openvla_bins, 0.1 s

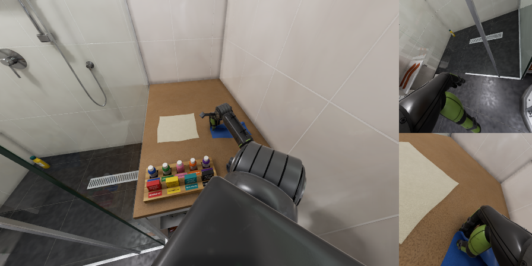R 83 -43 864, 0 70 71, -18 -70 69, 13, tips 15 21 124, 22 49 125, 4 50 126, -13 48 122, -27 50 110. L -397 626 352, 14 77 62, 81 28 -52, 96, tips 15 12 123, 21 -106 124, 4 -106 125, -13 -107 122, -28 -104 102. Base. Head -55 45. Camera 1415, 0 -71 -71

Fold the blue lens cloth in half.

128 128 128 128 128 128 0 130 138 125 126 122 126 129 125 127 128 128 128 128 128 128 128 128 128 128 128 128 255 128 128 128 128 128 128 128 128 128 128 128 128 128 128 128 128 128 128 128 128
